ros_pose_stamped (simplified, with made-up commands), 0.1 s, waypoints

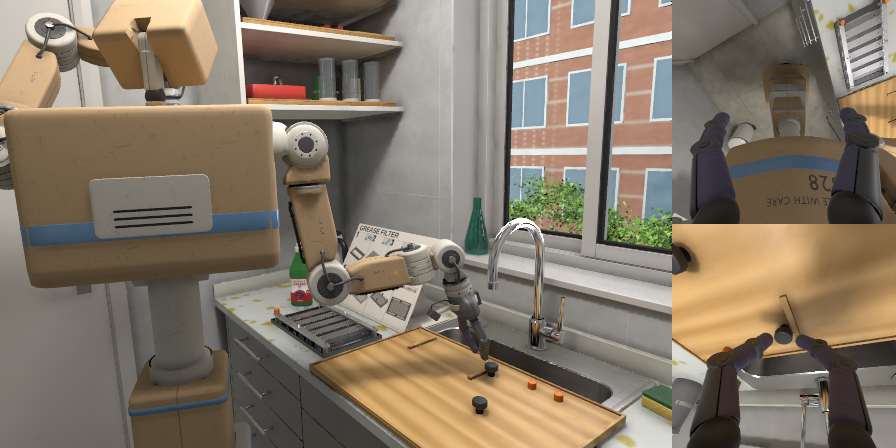R -47 -654 79, -9 -29 -95, 100 -1 -9, 26, tips 0 -21 146, 0 22 147. L 284 14 504, 0 0 -100, 0 -100 0, 126, tips 0 75 146, 0 -74 147. Base. Camera -926 -156 552, 97 -19 -17, -20 -98 -4
right_pose: {position: {x: -0.0471, y: -0.6541, z: 0.0789}, orientation: {x: 0.699, y: 0.698, z: -0.138, w: 0.072}}
right_gripper: {position: 0.0260}
right_thumb: {thumb_x: 0.0000, thumb_y: -0.0211, thumb_z: 0.1462}
right_index: {index_x: 0.0000, index_y: 0.0215, index_z: 0.1465}
left_pose: {position: {x: 0.2843, y: 0.0144, z: 0.5036}, orientation: {x: -1.000, y: 0.000, z: 0.001, w: 0.001}}
left_gripper: {position: 0.1261}
left_thumb: {thumb_x: 0.0000, thumb_y: 0.0746, thumb_z: 0.1460}
left_index: {index_x: 0.0000, index_y: -0.0740, index_z: 0.1466}
base: {forward: 0.0000, left: 0.0000, turn_left: 0.000}

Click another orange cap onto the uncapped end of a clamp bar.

right_pose: {position: {x: -0.0729, y: -0.6729, z: 0.0787}, orientation: {x: 0.695, y: 0.702, z: -0.141, w: 0.066}}
right_gripper: {position: 0.0269}
right_index: {index_x: 0.0000, index_y: 0.0216, index_z: 0.1465}
left_pose: {position: {x: 0.2840, y: 0.0146, z: 0.5038}, orientation: {x: -1.000, y: 0.000, z: 0.000, w: 0.000}}
